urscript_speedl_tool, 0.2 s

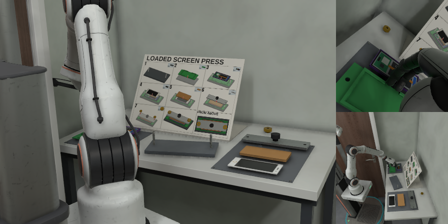R -247 489 1471, 1 100 2, 48 -2 88, 75, tips 21 18 177, 33 114 178, 9 115 178, -14 57 94, -30 56 84. Base. Camera 519, -1 27 96, 100 3 0

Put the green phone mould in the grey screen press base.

speedl(in_tool([0.003, -0.002, 0.001, 0.00, 0.00, 0.00]), a=5)
rq_move(127)
set_thumb([0.000, 0.024, 0.000])
set_index([0.000, -0.026, 0.000])
set_middle([-0.004, -0.025, 0.000])
set_ring([0.000, 0.000, 0.000])
set_little([0.000, 0.000, 0.000])
set_base([0.000, 0.000, 0.00])
